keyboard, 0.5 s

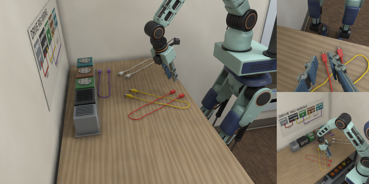R 147 547 1069, 32 91 27, 65 0 -76, 28. Base. Camera 649, -2 51 86, 100 3 0

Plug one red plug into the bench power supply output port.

> f58 w4
